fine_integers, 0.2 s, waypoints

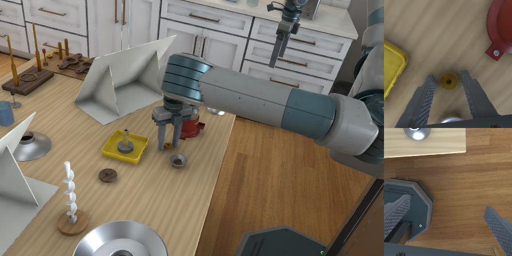R 419 -369 258, 0 0 -100, 0 -100 0, 128. L 627 122 15, 0 -1 -100, -56 -83 0, 46. Base. Camera 218 970 791, 29 -76 -59, -88 -45 14
41892,-36932,25808,-31398,3,29,12800,62728,12188,1502,30015,-9114,42,4634,0,0,0

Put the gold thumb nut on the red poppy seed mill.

41887,-36847,25845,-31408,4,14,12800,62732,12201,1496,30013,-9115,42,634,42,-50,3
